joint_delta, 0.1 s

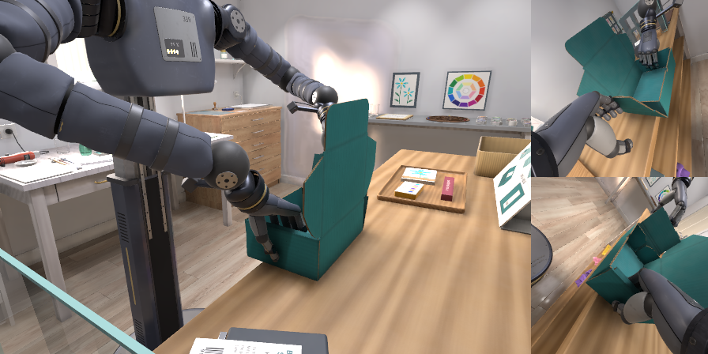R joints 60 47 -97 96 91 -30 -59, 466 -127 878, 21 1 -98, -3 100 1, 3, tips 17 42 122, 22 60 124, 4 60 126, -13 60 121, -28 59 109. L joints 14 63 -41 118 64 -32 -11, 440 192 968, 15 -19 -97, -64 73 -24, 52, tips 15 -13 124, 21 -81 126, 4 -81 125, -12 -80 121, -27 -83 109. Torso joints 835. Base. Camera 755 -584 1195, -54 79 -29, 83 56 -2

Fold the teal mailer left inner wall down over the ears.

R494492499486504502493497t504532482i499483493m501488494r500498499l501498500 L536478458449691540274500t500500500i501500500m500500500l500500500
